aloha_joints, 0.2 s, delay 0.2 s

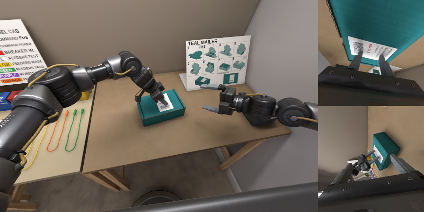R joints 57 76 -83 125 -3 -6 -20, 512 -262 174, 64 69 -34, -23 -26 -94, 110. L joints 81 4 -88 70 -58 -2 76, 597 -86 90, 12 -49 -86, 98 22 1, 47. Torso joints 780. Base. Camera 126 -8 611, 63 -7 -77, -11 -99 0
[1.419, 0.070, -1.540, 1.230, -1.018, -0.037, 1.324, 0.43, 1.003, 1.322, -1.449, 2.184, -0.053, -0.101, -0.347, 1.00, 0.780, 0.000, 0.000, 0.000]

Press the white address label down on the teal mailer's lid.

[1.438, 0.086, -1.542, 1.326, -1.032, -0.059, 1.407, 0.43, 1.004, 1.322, -1.449, 2.185, -0.053, -0.102, -0.347, 1.00, 0.779, 0.000, 0.000, 0.000]
